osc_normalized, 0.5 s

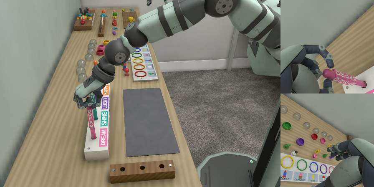R 546 -265 331, 0 0 -100, 97 -26 0, 81, tips 13 -10 103, 18 89 104, 3 90 105, -11 90 102. L 649 397 164, 0 0 -100, -87 -50 0, 3, tips 5 -27 90, 25 -49 92, 6 -37 60, -8 -35 54. Base. Camera 361 940 600, 19 -82 -54, -98 -22 -1

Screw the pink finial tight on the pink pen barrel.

[0.000, 0.000, 0.000, 0.000, 0.000, 0.000, -1.00, 0.000, 0.000, 0.000, 0.000, 0.000, 0.000, 0.000, 0.000, 0.000, 0.000, 0.000, 0.000, 0.000, 0.000, 0.000, 0.000, 0.000, 0.000, 0.81, 0.076, 0.005, -0.005, -0.063, -0.009, -0.005, 0.000, 0.000, 0.000, 0.000, 0.000, 0.000, 0.000, 0.000, 0.000]
